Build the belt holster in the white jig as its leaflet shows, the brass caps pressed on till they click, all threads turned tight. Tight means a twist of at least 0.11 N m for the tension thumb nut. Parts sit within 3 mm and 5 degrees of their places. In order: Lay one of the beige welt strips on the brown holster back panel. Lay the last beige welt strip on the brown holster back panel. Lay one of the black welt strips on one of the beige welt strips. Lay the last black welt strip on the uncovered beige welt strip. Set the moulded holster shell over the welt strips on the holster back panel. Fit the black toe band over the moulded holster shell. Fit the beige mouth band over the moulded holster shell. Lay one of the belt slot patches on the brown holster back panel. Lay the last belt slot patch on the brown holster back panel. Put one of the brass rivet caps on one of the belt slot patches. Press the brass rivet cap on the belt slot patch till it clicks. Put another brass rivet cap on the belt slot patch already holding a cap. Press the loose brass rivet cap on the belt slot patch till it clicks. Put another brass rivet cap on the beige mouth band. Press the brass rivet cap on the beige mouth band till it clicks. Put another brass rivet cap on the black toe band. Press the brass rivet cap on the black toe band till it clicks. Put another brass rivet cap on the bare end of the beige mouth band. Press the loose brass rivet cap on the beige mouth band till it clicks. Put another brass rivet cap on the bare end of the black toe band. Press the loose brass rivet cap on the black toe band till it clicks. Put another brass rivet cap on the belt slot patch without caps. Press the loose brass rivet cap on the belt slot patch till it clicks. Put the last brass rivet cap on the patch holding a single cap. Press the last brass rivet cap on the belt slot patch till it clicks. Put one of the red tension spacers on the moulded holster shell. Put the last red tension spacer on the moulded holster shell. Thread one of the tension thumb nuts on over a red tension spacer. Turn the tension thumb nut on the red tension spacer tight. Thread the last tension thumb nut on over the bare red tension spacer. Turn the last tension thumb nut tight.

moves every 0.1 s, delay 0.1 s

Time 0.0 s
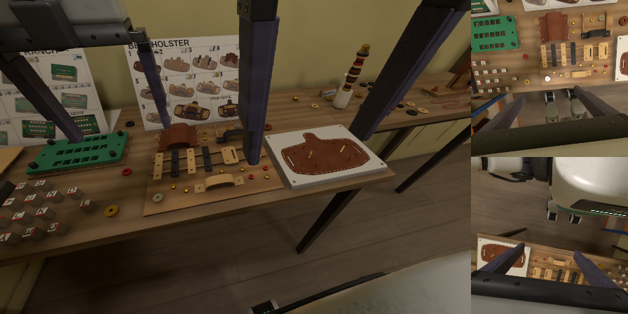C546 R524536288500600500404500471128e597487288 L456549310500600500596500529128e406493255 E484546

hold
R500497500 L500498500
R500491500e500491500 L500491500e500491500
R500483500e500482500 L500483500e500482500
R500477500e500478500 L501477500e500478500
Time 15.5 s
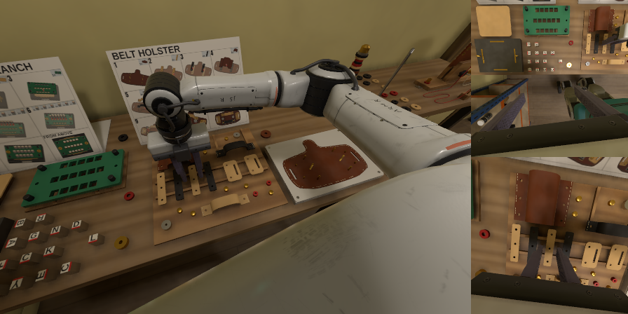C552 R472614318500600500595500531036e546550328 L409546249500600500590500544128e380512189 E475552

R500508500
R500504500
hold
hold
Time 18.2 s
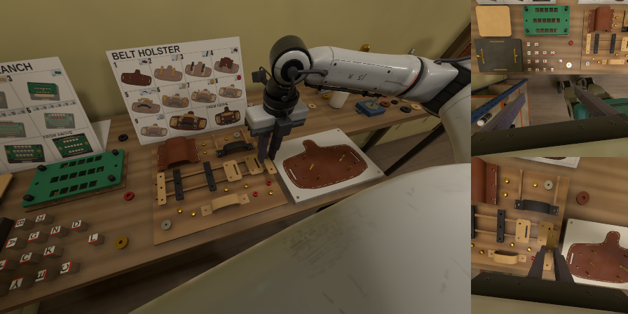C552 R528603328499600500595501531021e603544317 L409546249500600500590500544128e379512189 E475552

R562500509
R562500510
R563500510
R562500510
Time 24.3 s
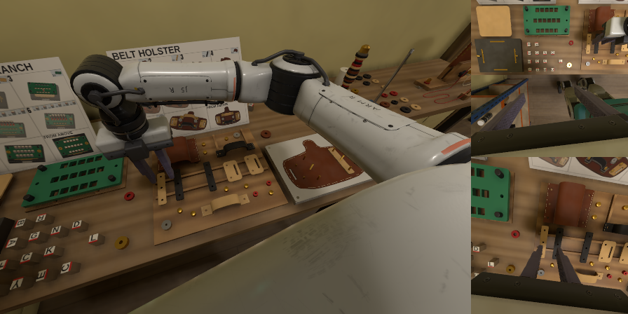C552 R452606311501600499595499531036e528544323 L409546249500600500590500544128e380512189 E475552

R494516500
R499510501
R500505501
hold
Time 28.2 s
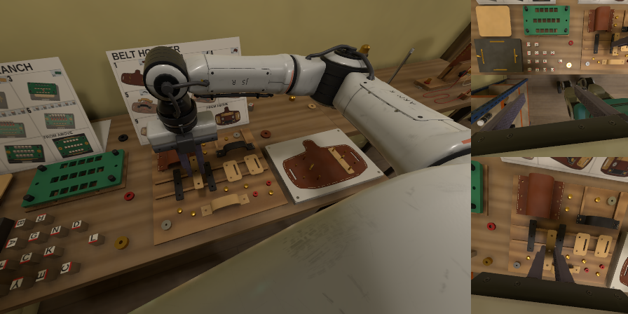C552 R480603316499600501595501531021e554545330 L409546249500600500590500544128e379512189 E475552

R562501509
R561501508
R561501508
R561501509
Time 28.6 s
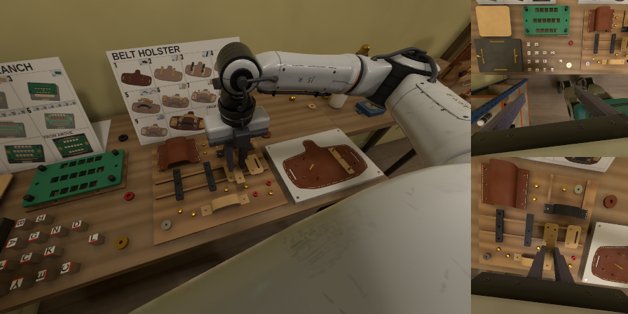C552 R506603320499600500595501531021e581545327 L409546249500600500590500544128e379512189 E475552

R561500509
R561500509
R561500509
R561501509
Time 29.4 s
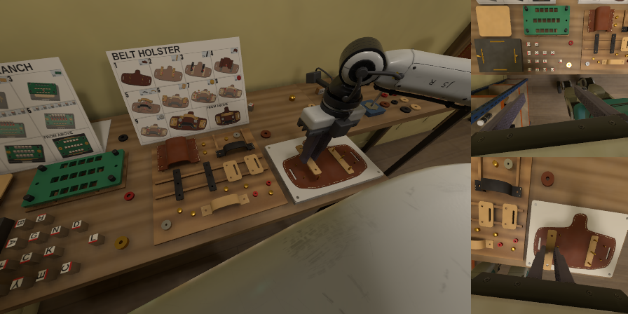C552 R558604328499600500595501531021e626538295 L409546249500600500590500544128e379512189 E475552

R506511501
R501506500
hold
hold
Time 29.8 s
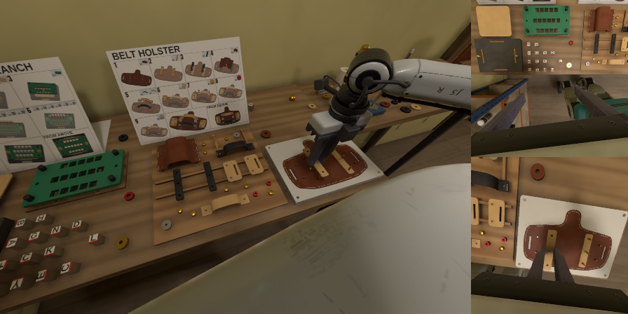C552 R562609328500600500595500531021e628538291 L409546249500600500590500544128e379512189 E475552

hold
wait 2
R500502501
R500505501
R500510500
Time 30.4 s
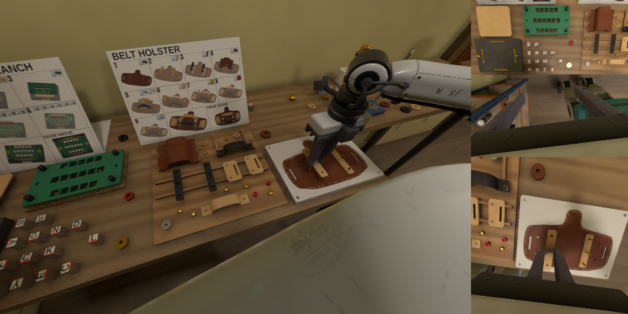C552 R562609328500600500595500531021e628538292 L409546249500600500590500544128e379512189 E475552

R500514500
R500516500
R500515500
R501510500
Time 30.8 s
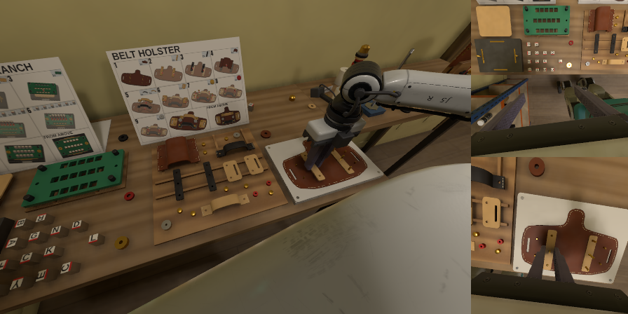C552 R562615329500600500595500531021e627539292 L409546249500600500590500544128e379512189 E475552

R500505500
R500502500
hold
R500500500
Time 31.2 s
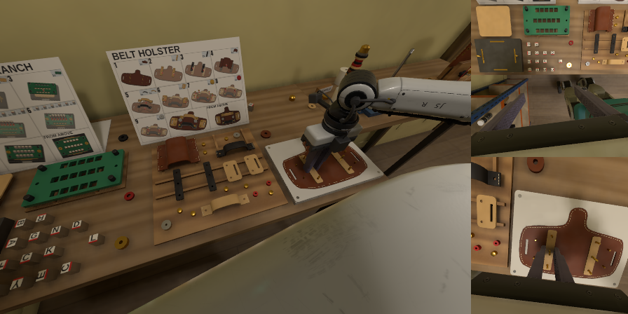C552 R562618329500600500595500531021e627539292 L409546249500600500590500544128e380512189 E475552

hold
R500500500500500500515
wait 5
R500499500
R500495500
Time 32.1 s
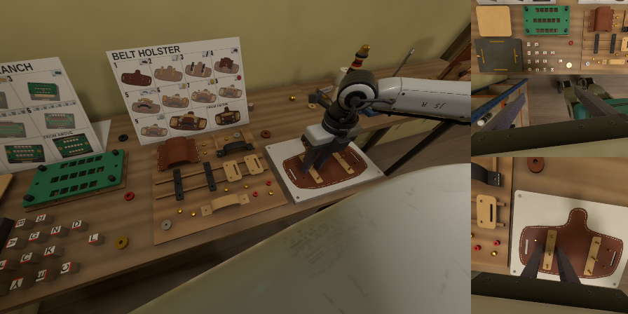C552 R562618329500600500595500531036e627539292 L409546249500600500590500544128e380512189 E475552

R500490500
R500480500
R496472500
R481473499
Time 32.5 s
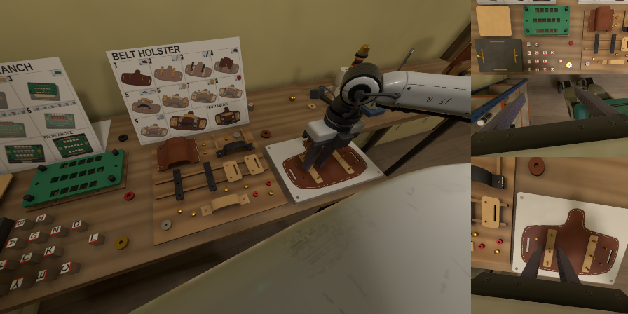C552 R562614329500600500595500531036e627538292 L409546249500600500590500544128e379512189 E475552

R463479497
R448488496e467509544
R439496496e457507549
R436500495e447508548
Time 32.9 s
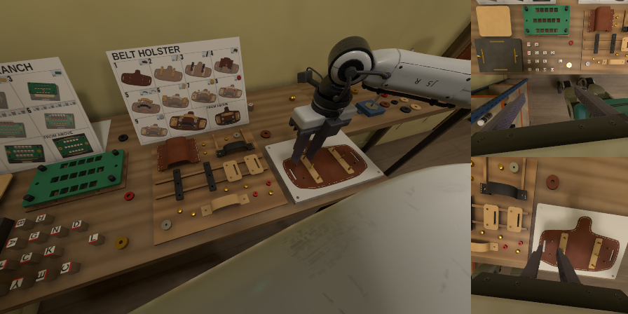C552 R548603327500600500595500531036e619541304 L409546249500600500590500544128e379512189 E475552

R436500495
R436500495
R436500495
R436500495
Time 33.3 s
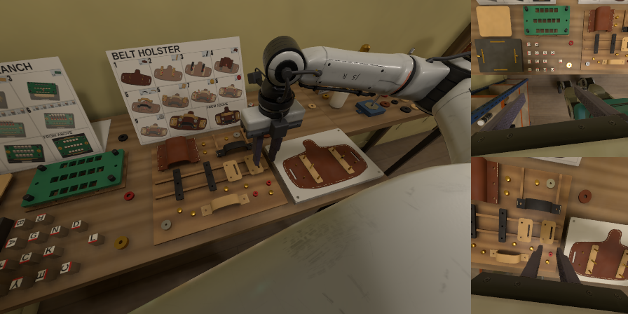C552 R520603325501600500595499531036e594544323 L409545249500600500590500544128e380512189 E475552

R436501495
R440505495
R447509496
R466515498
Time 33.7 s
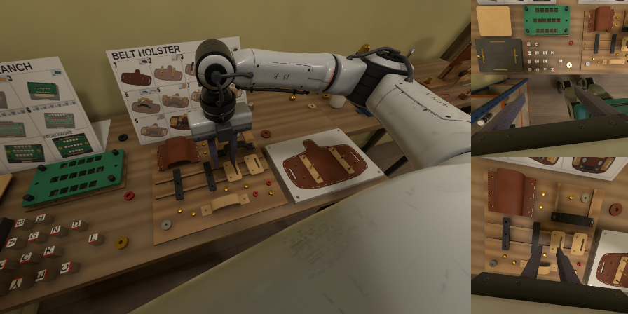C552 R495603323501600500595499531036e566546330 L409546249500600500590500544128e380512189 E475552

R486519499
R497515500
R500508500
hold
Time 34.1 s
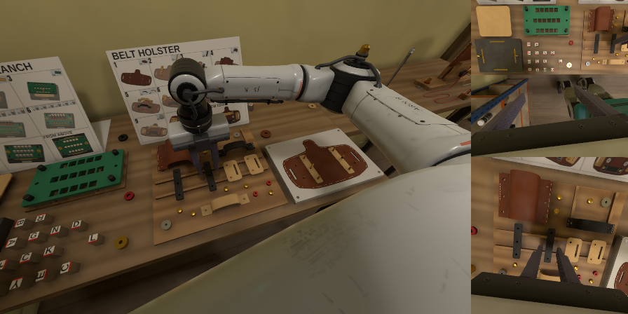C552 R483610322501600500595499531036e557549329 L409546249500600500590500544128e379512189 E475552

hold
hold
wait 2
R500502500
R500505501
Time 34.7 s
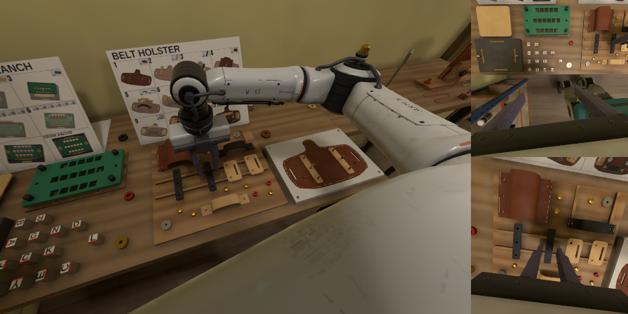C552 R483611322500600500595500531036e558550329 L409546249500600500590500544128e380512189 E475552

R500510501
R500513500
R500513500
R500512500
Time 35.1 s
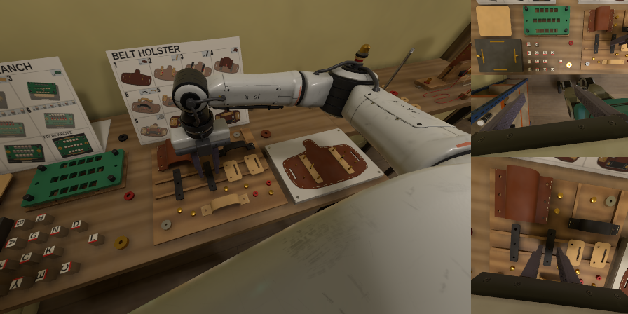C552 R483614322500600500595500531036e558552329 L409546249500600500590500544128e380512189 E475552

R500508499
R500504500
hold
hold
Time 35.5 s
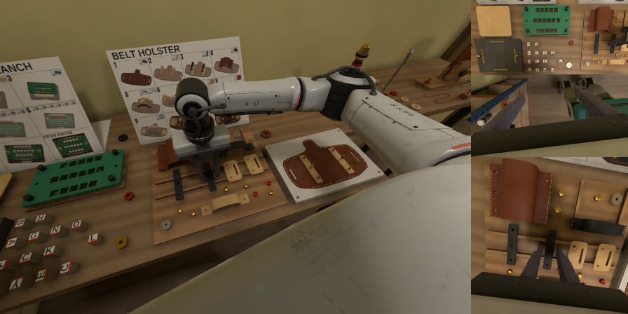C552 R483619322500600500595500531036e558553329 L409546249500600500590500544128e380512189 E475552

hold
R500499500500500500464
hold
hold
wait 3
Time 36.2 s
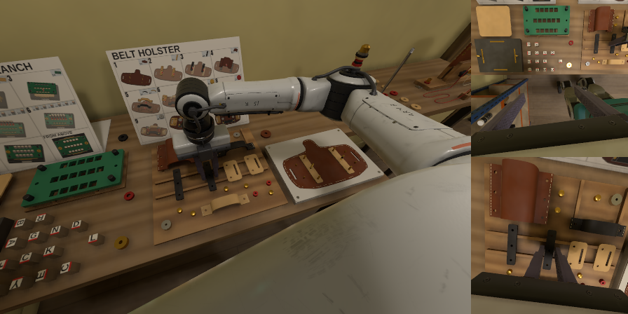C552 R483619322500600500595500531021e558553329 L409546249500600500590500544128e380512189 E475552

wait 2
R500498500
R500494500
R500485500
R500475500
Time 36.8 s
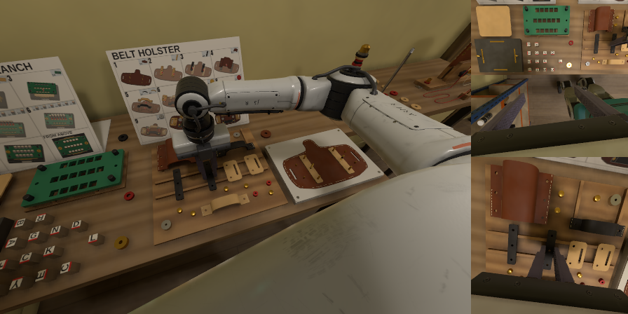C552 R483617322500600500595500531021e558553329 L409546249500600500590500544128e380512189 E475552

R509471501
R523471503e521484502
R540479505e541485500
R554490507e553494494
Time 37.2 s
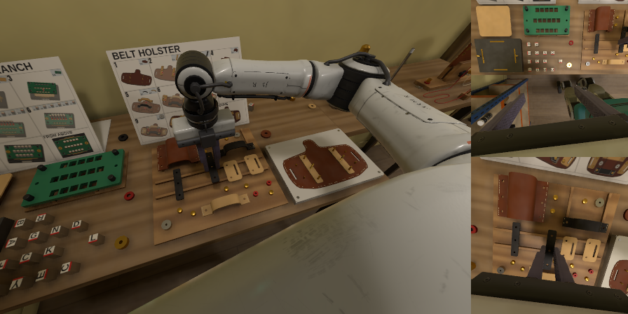C552 R486607322500600500595500531021e562547330 L409546249500600500590500544128e380512189 E475552

R562498508e560497488
R564501509
R563501508
R563499508
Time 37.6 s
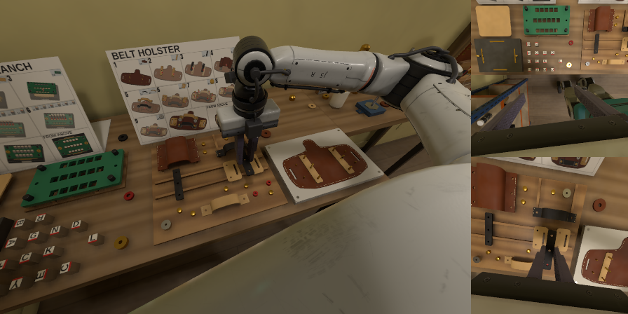C552 R513603326499600500595500531021e588544325 L409545249500600500590500544128e379512189 E475552

R563500508
R563500509
R563500509
R563500509
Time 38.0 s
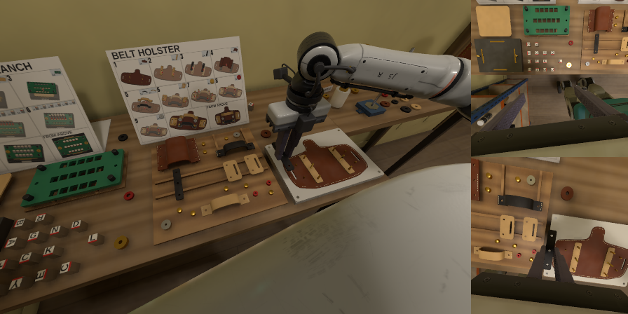C552 R537603330499600500595501531021e613542310 L409545249500600500590500544128e379512189 E475552

R563500509
R563500508
R561501508
R558502508
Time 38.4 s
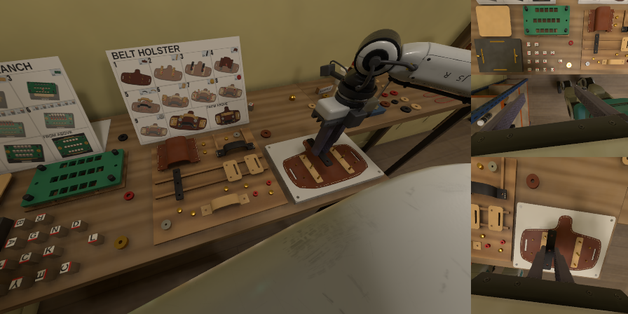C552 R569603334500600500595500531021e629537289 L409545249500600500590500544128e380512189 E475552

R545507506
R526513504
R512513502
R504509501
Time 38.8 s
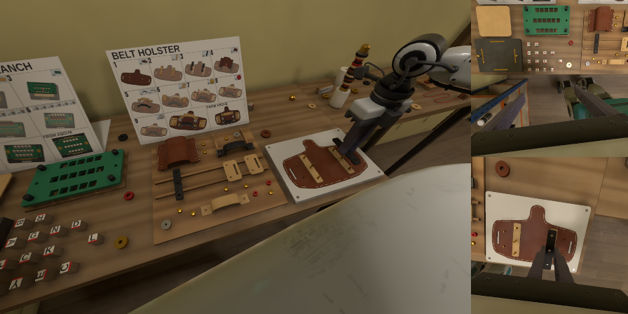C552 R588606337500600500595500531021e634533278 L409545249500600500590500544128e379512189 E475552

hold
hold
R499500500
hold
hold
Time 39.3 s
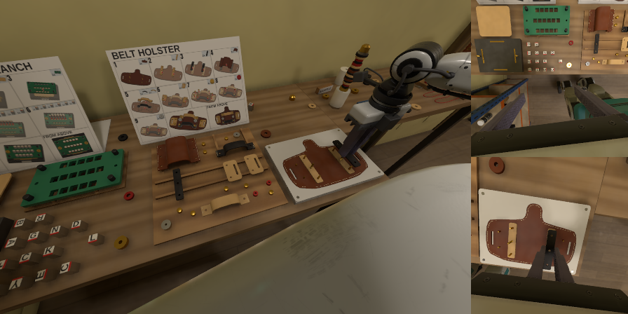C552 R589608337500600500595500531021e634533278 L409545249500600500590500544128e380512189 E475552

hold
R500502500
R500505500
R500509500
R500512500
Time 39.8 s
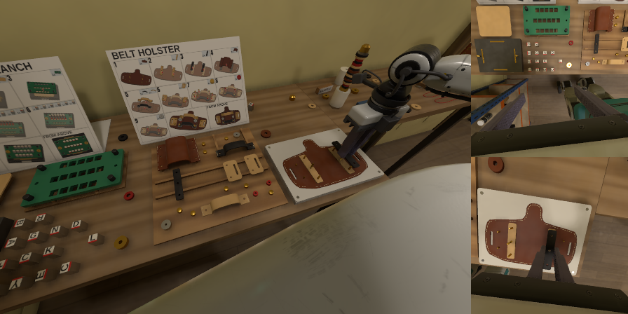C552 R589609337500600500595500531021e634533278 L409545249500600500590500544128e380511189 E475552

R500514500
R500514500
R500510500
R500504500
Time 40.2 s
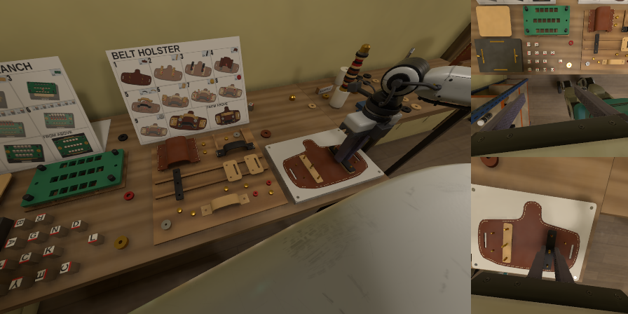C552 R589615337500600500595500531021e633533279 L409545249500600500590500544128e380512189 E475552

R500501500
hold
hold
R500500500500500500515
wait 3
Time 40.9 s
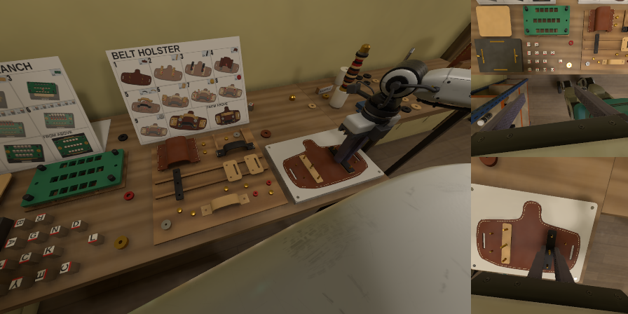C552 R589616337500600500595500531025e633533279 L409545249500600500590500544128e380512189 E475552

hold
hold
R500498500
R500494500
R499486500
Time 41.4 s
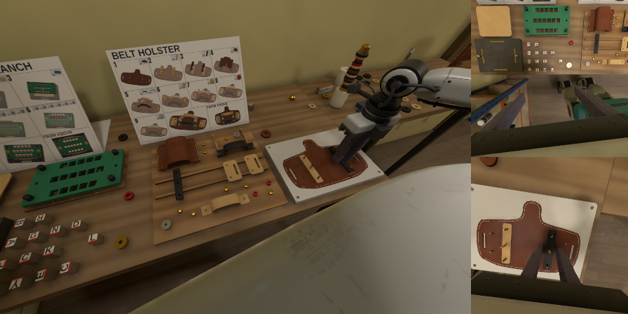C552 R589616337500600500595500531036e633533279 L409545249500600500590500544128e380512189 E475552

R499477499e502502496
R490473498
R474476496
R458484493
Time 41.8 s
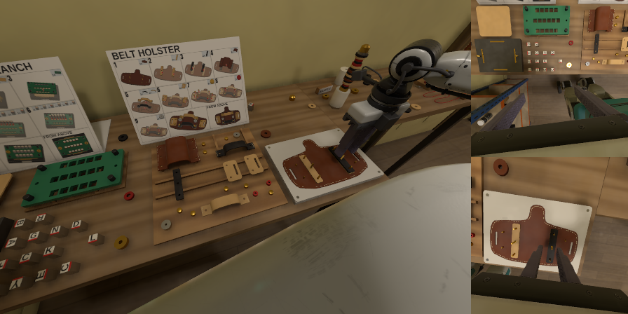C552 R586606337500600500595500531036e634534278 L409545249500600500590500544128e379512189 E475552

R446493491
R440499490
R439501490
R439501490e469509546
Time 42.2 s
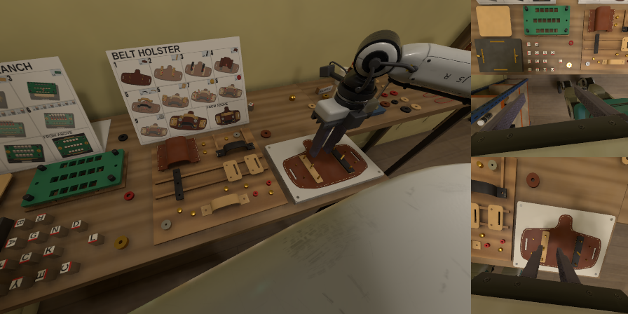C552 R562603332501600500595499531036e628537292 L409545249500600500590500544128e380512189 E475552

R438500490e463509545
R439499490e456509544
R439501490
R439500490
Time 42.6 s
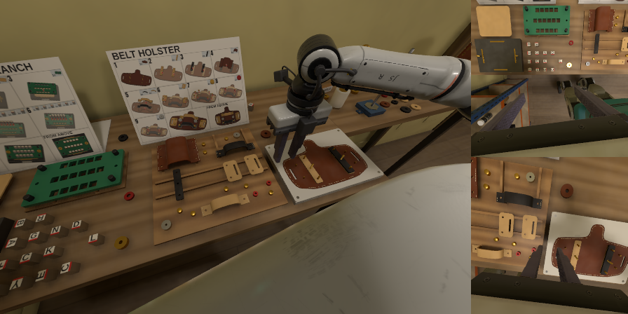C552 R535603328501600500595499531036e611542312 L409546249500600500590500544128e379511189 E475552

R438500489
R438500490
R438500490
R439500490
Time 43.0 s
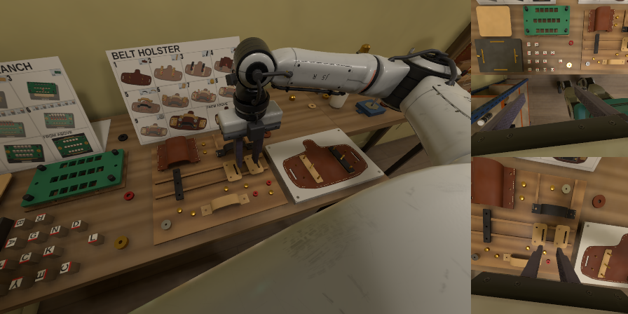C552 R508603323501600500595499531036e585545326 L409545249500600500590500544128e380511189 E475552

R439500490e441497509
R439500490e440498503
R439500490e442498498
R441503490e444500493
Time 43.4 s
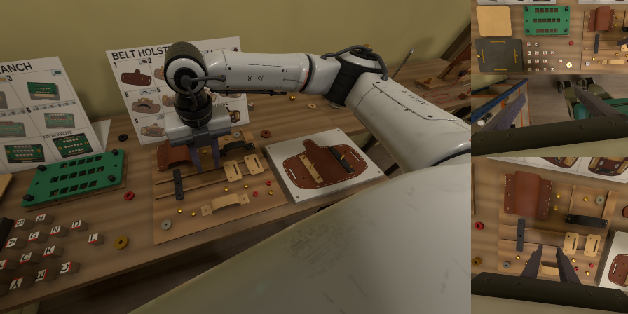C552 R481603318501600500595499531036e557546330 L409546249500600500590500544128e380512189 E475552

R446508491
R460513493
R480518497
R494517500
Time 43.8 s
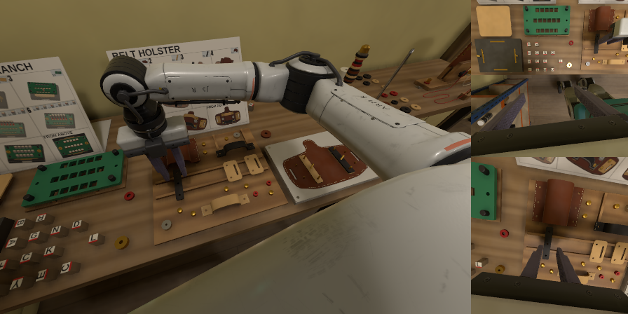C552 R461607314501600500595499531036e535546326 L409546249500600500590500544128e380512189 E475552

R499510501
R500504501
hold
hold
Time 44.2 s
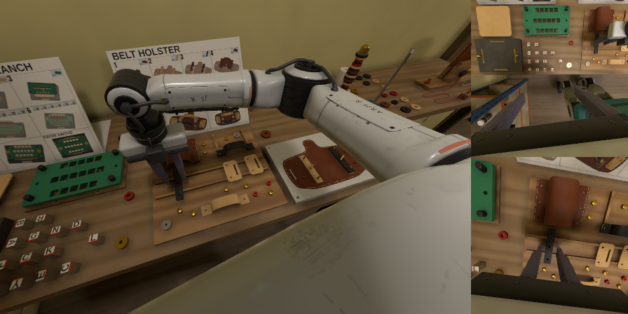C552 R460611315500600500595500531036e534549325 L409546249500600500590500544128e380512189 E475552

hold
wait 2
R500502500
R500505500
R500510500
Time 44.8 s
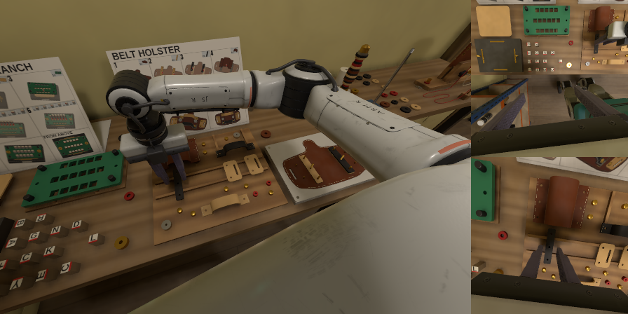C552 R460612315500600500595500531036e534549325 L409546249500600500590500544128e379512189 E475552

R500513500
R500513500
R500512500
R500508500
